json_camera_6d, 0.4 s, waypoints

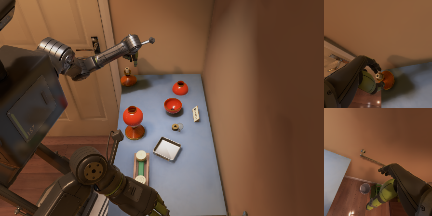R -49 258 658, -1 66 75, 96 22 -18, 96, tips 15 -12 123, 21 106 124, 4 106 125, -13 107 122, -28 104 102. L -157 -257 1411, 3 65 76, 40 69 -61, 32, tips 15 -23 124, 24 -71 125, 7 -71 125, -10 -40 66, -21 -39 60. Base. Camera 1054, 1 -66 -75
{"right": {"position": [-0.049, 0.258, 0.658], "rotation": [0.285, -0.718, 0.635, 0.959, 0.220, -0.181], "gripper": 0.096, "thumb": [0.015, -0.012, 0.123], "index": [0.021, 0.106, 0.124], "middle": [0.004, 0.106, 0.125], "ring": [-0.013, 0.107, 0.122], "little": [-0.028, 0.104, 0.102]}, "left": {"position": [-0.157, -0.257, 1.411], "rotation": [0.915, -0.322, 0.242, 0.401, 0.686, -0.607], "gripper": 0.032, "thumb": [0.015, -0.023, 0.124], "index": [0.024, -0.071, 0.125], "middle": [0.007, -0.071, 0.125], "ring": [-0.010, -0.040, 0.066], "little": [-0.021, -0.039, 0.060]}, "base": [0.000, 0.000, 0.000]}

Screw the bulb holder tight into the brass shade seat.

{"right": {"position": [-0.049, 0.259, 0.658], "rotation": [0.285, -0.718, 0.635, 0.958, 0.219, -0.182], "gripper": 0.096, "thumb": [0.015, -0.012, 0.123], "index": [0.021, 0.106, 0.124], "middle": [0.004, 0.106, 0.125], "ring": [-0.013, 0.107, 0.122], "little": [-0.028, 0.104, 0.102]}, "left": {"position": [-0.190, -0.261, 1.420], "rotation": [0.892, -0.335, 0.305, 0.453, 0.680, -0.576], "gripper": 0.032, "thumb": [0.015, -0.023, 0.124], "index": [0.024, -0.071, 0.125], "middle": [0.007, -0.071, 0.125], "ring": [-0.010, -0.040, 0.066], "little": [-0.021, -0.039, 0.059]}, "base": [0.000, 0.000, 0.001]}
